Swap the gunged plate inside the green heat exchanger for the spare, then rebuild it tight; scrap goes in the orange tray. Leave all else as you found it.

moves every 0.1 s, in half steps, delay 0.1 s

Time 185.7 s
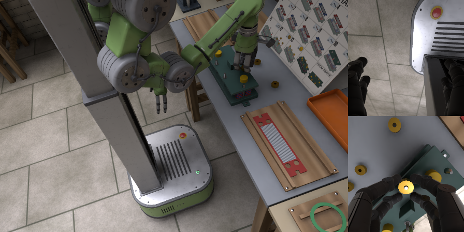C552 R540679439500600500434500425013t518485647i518515647m482515647r482486647e479638397 L439770489473596505527512405126t518574647i518426647m482426647r482574647e406651486

R498500499500622500500e500498500
R500500500500622500500e500500500
R500500500500620500500e502500501
R500500500498620499500e500500500
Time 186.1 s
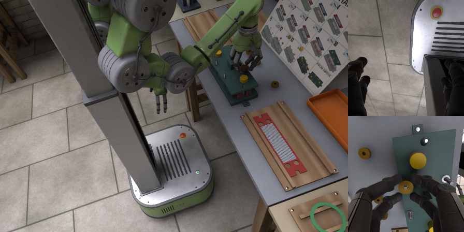C552 R540678439500600501400500491013t518485647i518515647m482514646r482486647e479638397 L439770489473596505527512405126t518574647i518426647m482426647r482574647e406651486

R500500500498620499500e500498500
R500500500500620500500
R498500499500620500500e502504501
R498500499500620500500e500500500
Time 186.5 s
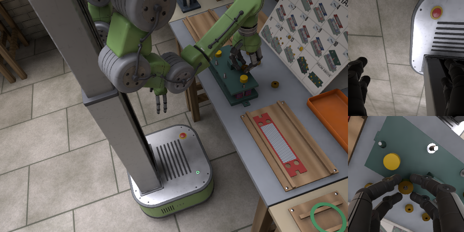C552 R540678439500600500437500578012t518485647i518513646m482514647r482486647e480639397 L439770489473596505527512405126t518574647i518426647m482426647r482574647e407650486

R500500500500620500500e498496499
R500500500501620498500e500500500
R500498500501620498500e500500500
R498500499500620500500e500502500
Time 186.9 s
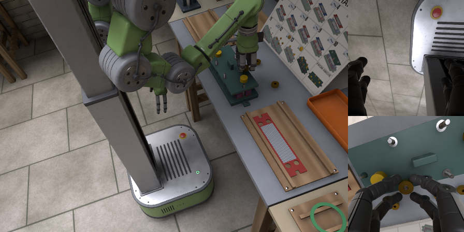C552 R540679439500600500519500598013t518485647i518514646m482514647r482486647e479638397 L439770489473596505527512405126t518574647i518426647m482426647r482574647e407650486

R500502500500620500500e500504500
R500506500500622500500t500503500i500498500m500497500r500503500e500508500
R500508500501620498500t500505500i500495500m500495500r500505500e498506499
R498508499501612498500t500505500e498508499
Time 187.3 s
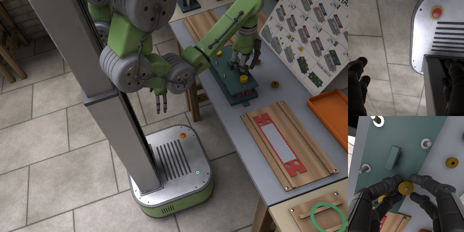C552 R540679439500600500582500558012t518486647i518514647m482514647r482486647e480639397 L439770489473596505527512405126t518574647i518426647m482426647r482574647e406651486

R498504499500572500500t500505500i500495500m500495500r500505500e498508499
R498500499500520500500t500505500i500495500m500500499r500505500 Le503498500
R500498500500456500500t500505500i500495500m500501500r500505500
R500500500500408500500t500502499i500498499m500497499r500502499
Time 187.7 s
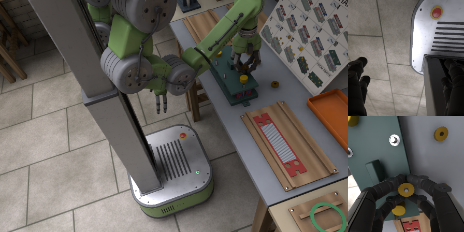C552 R540680439500600500599500514000t519493647i518508647m482510646r482492647e479639397 L439770489473596505527512405126t518574647i518426647m482426647r482574647e406651486

R501500498500384500500t500514492i500479488m500477489r500521488
R500500500502380501500t500527482i500462473m500461474r500538473
R500498500502380501500t500534474i500454459m500455461r500546459
R498498499500380500500t499530476i500456461m500458463r500544461
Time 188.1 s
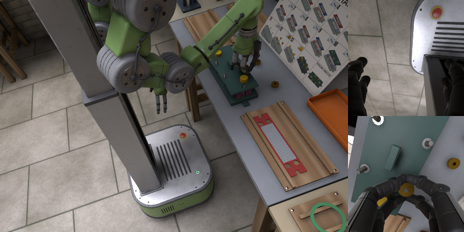C552 R540680439500600500566500575000t519498645i518505645m482503644r482495645e479637397 L439770489473596505527512405126t518574647i518426647m482426647r482574647e406651486

R497496500500380500500t499529477m500460465
R497496500500380500500
R497498500500378500500r500543462
R497498500500378500500e498492499
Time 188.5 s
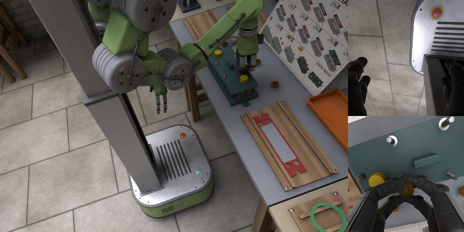C552 R540680439500600500486500599000t520499643i518506646m482502643r482496645e478633396 L439770489473596505527512405126t518574647i518426647m482426647r482574647e406651486

R497498500500378500500
R498498499500382500500t498527479e500498500
R498498499500382500500e500500500
R498498499500380500500t498525481e500500500
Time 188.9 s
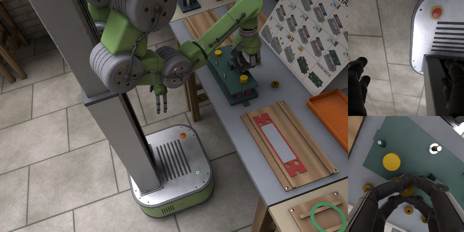C552 R540680439500600500410500543000t520502641i518506646m482502643r482495645e478631396 L439770489473596505527512405126t518574647i518426647m482426647r482574647e406651486

R498498499500378500500i500454459r500544461e500500500
R498498499500380500500e500502500
R498498499500380500500r500545460e500500500
R498498499500380500500e500500500
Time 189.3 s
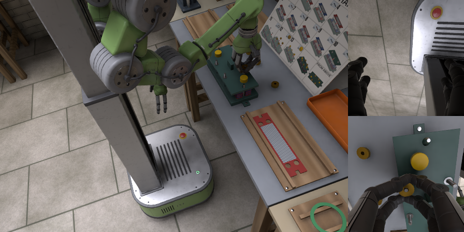C552 R540680439500600500405500469000t520502641i518507647m482501643r482495645e478631396 L439770490473596505527512405126t518574647i518426647m482426647r482574647e406651486

R498498499500380500500e500502500
R498498499500378500500 Le503498502
R498498499500378500500i500452457e500500500 Le505496504
R500498497502380501500e500506500
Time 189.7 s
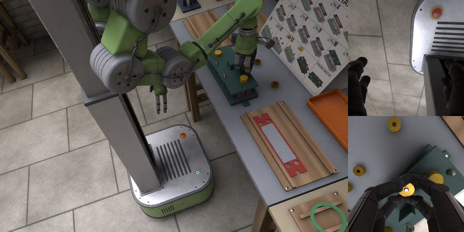C552 R540680439500600500462500407000t520502641i518508647m482501643r482495646e478631396 L439770489473596505527512405126t518574647i518426647m482426647r482574647e406651487

R500498497502380501500m500461466e500506500
R500498500500380500500r500546459e500500500
R500498500500378500500
R500498500500386500500t498524482i500453458m500461467r500546459e500494500
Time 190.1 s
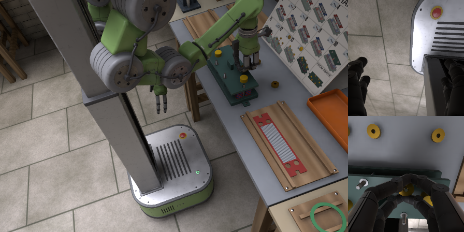C552 R540680439500600500556500417000t520502641i518508647m482501643r482493647e478631396 L439770489473596505527512405126t518574647i518426647m482426647r482574647e406651486

R500500500500428500500t499516490i500462471m500471479r500537472
Rt499498500i500485490m500493496r500514491
R500498500500496500500t499485505i500504498m500511503r500495499
Rt499484505i500506499m500514503r500491500
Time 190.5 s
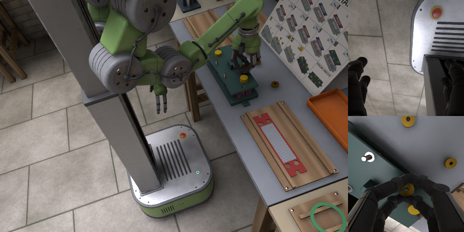C552 R540680439500600500585500448000t520501641i518509647m482501643r482494646e478631396 L439770489473596505527512405126t518574647i518426647m482426647r482574647e406651486

Rt499486505i500508501m500513504
Rt499493502i500506501m500511503r500493501
Rt499498501i500502501r500498501
Rm500501501
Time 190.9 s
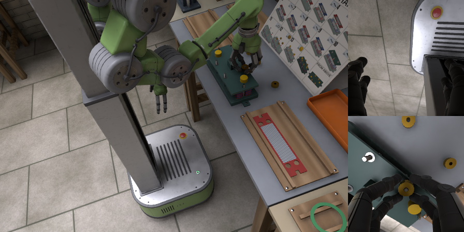C552 R540680439500600500585500448013t519485647i518514646m482514646r482486646e478630396 L439770489473596505527512405126t518574647i518426647m482426647r482574647e406651486

Rt500501500m500499500
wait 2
R498494499500548500500m500499500
R498490499500596500500
R500492500500618500500
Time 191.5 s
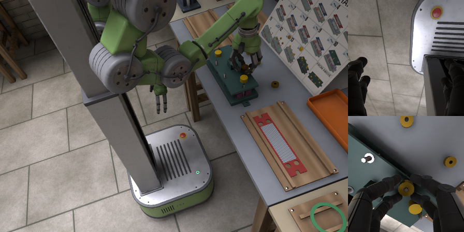C552 R540679439500600500578500438014t518485647i518515647m482515647r482485647e478631396 L439770489473596505527512405126t518574647i518426647m482426647r482574647e406651486

R499498502500622500500
R500498500500620500500
R500498500500620500500
R500500500500620500500
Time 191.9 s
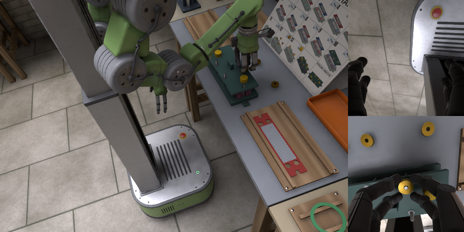C552 R540678439500600500504500400014t518485647i518515647m482515647r482486647e479635397 L439770489473596505527512405126t518574647i518426647m482426647r482574647e406651486

R500500500500620500500e502510501
R498500499500620500500
R498500499500620500500e500502500
R500500500500620500500e500498500
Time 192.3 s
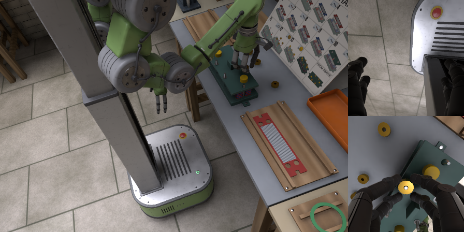C552 R540678439500600501426500432014t518485647i518515647m482515647r482486647e479638397 L439770489473596505527512405126t518574647i518426647m482426647r482574647e406651486

R500500500500620500500e500494500
R498500499500620500500
R498500499500622500500e500500500 Le500502500
R500500500500620500500e502496501
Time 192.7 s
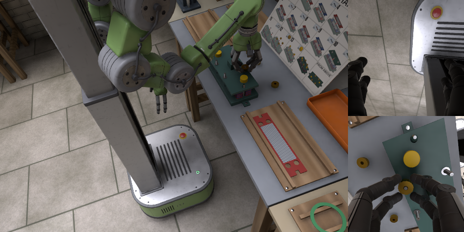C552 R540678439500600501401500513014t518485647i518515647m482514647r482486647e479638397 L439770489473596505527512405126t518574647i518426647m482426647r482574647e407650486

R500500500500620500500e502498501
R500500500500620500500e502500501
R500500500500620500500e500500500
R500500500500620500500e502502501
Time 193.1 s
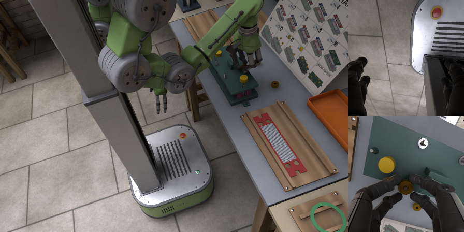C552 R540678439500600500446500584012t518485647i518514647m482514647r482486647e479638397 L439770489473596505527512405126t518574647i518426647m482426647r482574647e407650486

R498498499500620500500e500502500
R498498499500622500500e500500500
R500500500500620500500e500498500
R500504500500620500500e500502500
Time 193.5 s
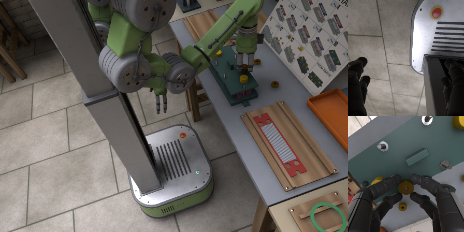C552 R540678439500600500540500592013t518485647i518514647m482514647r482486647e480638397 L439770489473596505527512405126t518574647i518426647m482426647r482574647e407651486

R500506500500620500500t500504500i500497500m500496500r500503500e500506500
R498508499501620498500t500506500i500495500m500494500r500505500e498506499
R500506500501612498500t500506500i500494500r500505500
R500504497500572500500t500506500i500494500r500506500
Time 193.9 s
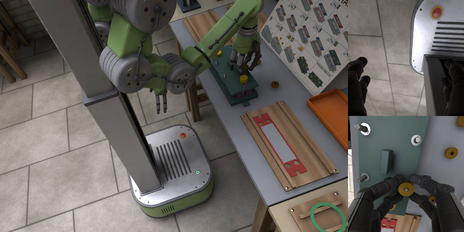C552 R540680439500600500592500540008t518489647i518512647m482512647r482488647e479639397 L439770489473596505527512405126t518574647i518426647m482426647r482574647e406651486

R498502499500522500500t500505500i500494500m500499499r500506500
R498500499500456500500t500502499i500498499m500497499r500502499
R500500500500406500500t500513494i500482491m500480491r500517491
R500500500500384500500t500522487i500468480m500467481r500530481
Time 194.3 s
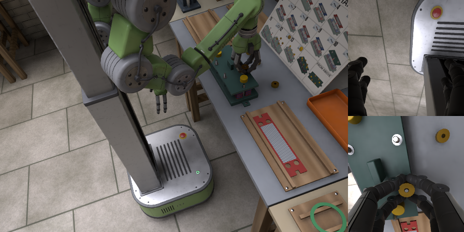C552 R540680439500600500598500521000t518494647i518508648m482509647r482493647e479640397 L439770489473596505527512405126t518574647i518426647m482426647r482574647e406651486

R500498500500382500500t500530479i500457467m500458468r500541468
R498498499500380500500t500533475i500454461m500456462r500545462e494472495 Le501500498
R498496499500380500500t499531476i500454459m500459463r500544461
R497496500500378500500
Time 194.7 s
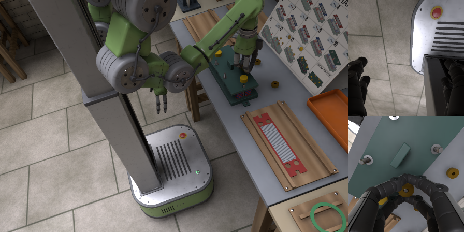C552 R540680439500600500549500587000t520499644i518506646m482501644r482496645e479636396 L439770489473596505527512405126t518574647i518426647m482426647r482574647e406651486

R497496500500380500500
R497498500500380500500r500545460
R498498499500380500500e500492500
R498496499500380500500t498527479e500498500
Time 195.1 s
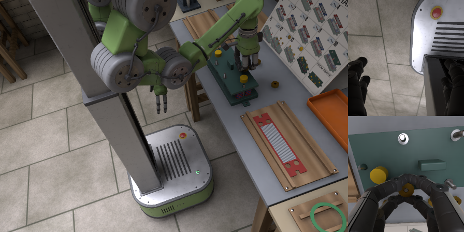C552 R540680439500600500454500589000t520503642i518506647m482501644r482495646e478631396 L439770489473596505527512405126t518574647i518426647m482426647r482574647e406651486

R498498499500380500500e500502500
R498498499500380500500i500452457e500502500
R498498499500380500500e500500500
R498498499500380500500r500546459e500500500
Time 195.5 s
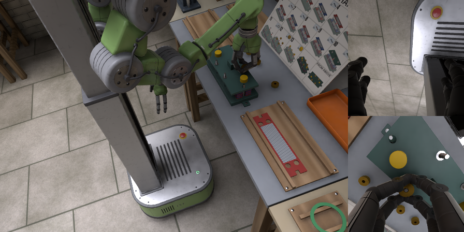C552 R540680439500600500406500533000t520503642i518507647m482501644r482494646e478631396 L439770490473596505527512405126t518574647i518426647m482426647r482574647e406651486

R498498499500380500500e500500500
R498498499500380500500i500451456r500547458e500498500
R498498499500378500500e500498500
R498498499500378500500e500502500
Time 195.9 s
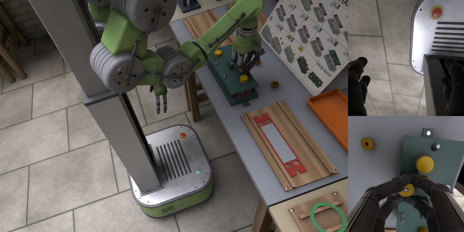C552 R540680439500600500414500450000t520503642i518508648m482501643r482493647e478631396 L439770490473596505527512405126t518574647i518426647m482426647r482574647e406651486

R498498499500380500500i500450455m500460464e500502500
R498498499500380500500e500500500
R498498499500380500500e500500500
R498500499500378500500
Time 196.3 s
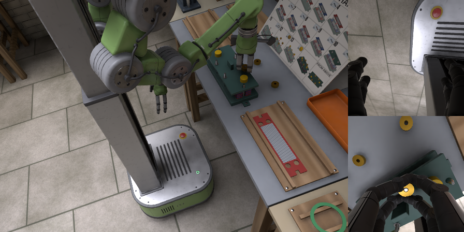C552 R540680439500600500494500400000t520503642i518509648m482501643r482493647e478631396 L439770489473596505527512405126t518574647i518426647m482426647r482574647e406651486

R498500499500380500500e500500500 Le500498500
R498498499500380500500
R500498500502388501500t498525481i500451456m500460465r500547458e502498501
R500498500500428500500t499516488i500460469m500470477r500538471 Le503498500
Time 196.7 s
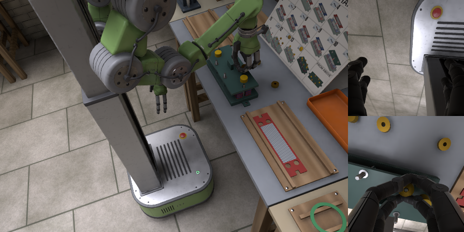C552 R540680439500600500564500424000t520503642i518509648m482501643r482493647e478631396 L439770489473596505527512405126t518574647i518426647m482426647r482574647e406651486

R500500500500472500500t499498499i500483489m500493495r500515490
Rt499484505i500503498m500511503r500495499
Rt499484505i500506499m500514504r500492500
Rt499486505i500509501m500514504r500490502
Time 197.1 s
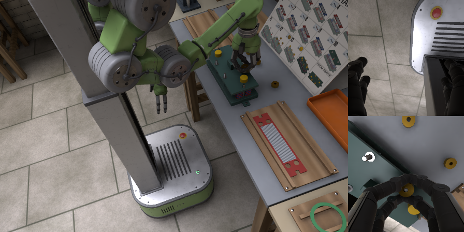C552 R540680439500600500586500448000t520498642i518506646m482502643r482495645e478630396 L439770489473596505527512405126t518574647i518426647m482426647r482574647e407651486

Ri500507501m500511503
Rt499498500i500502500m500504500
Rt499500500m500501500r500499500
Rm500498500
